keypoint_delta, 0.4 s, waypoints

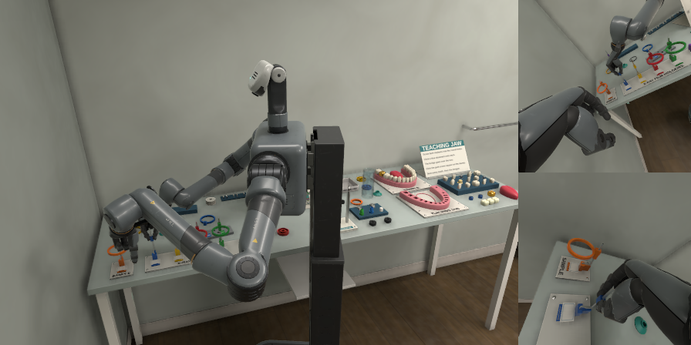R -461 804 1268, 1 99 -11, -97 4 23, 0, tips 17 35 123, 24 55 125, 6 45 63, -14 43 57. L -402 647 925, 0 100 0, 50 0 -87, 13, tips 17 -26 123, 25 -67 125, 6 -44 75, -13 -41 67. Base. Camera 1754, -2 40 92, 100 4 0

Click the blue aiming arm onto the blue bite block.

R500506499t508525489i498477488m500500500r500499500 L500500500498500504502500496t500500500i500500500m500500500r500500499 B500500500
